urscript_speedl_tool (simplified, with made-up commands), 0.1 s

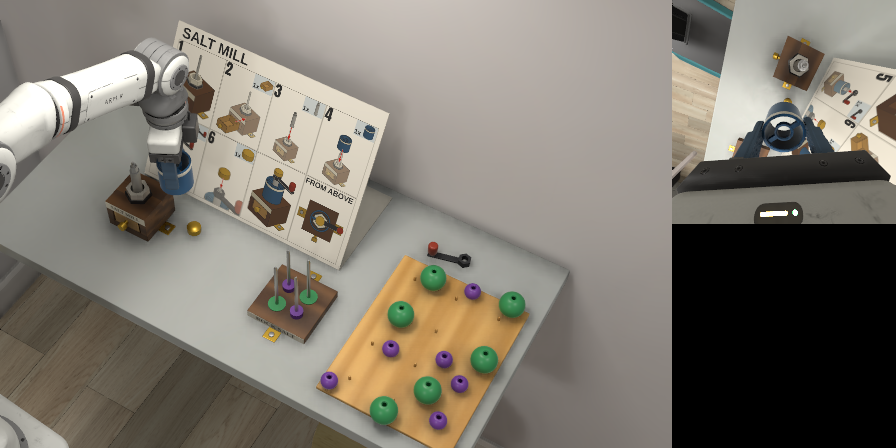R -234 1381 1174, 1 100 0, 4 0 100, 55. Base. Camera 1563, 2 79 61, 100 -2 0

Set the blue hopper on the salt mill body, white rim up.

speedl(in_tool([0.159, 0.111, -0.078, 0.01, 0.01, -1.19]), a=5)
rq_move(142)
set_base([0.000, 0.000, 0.00])
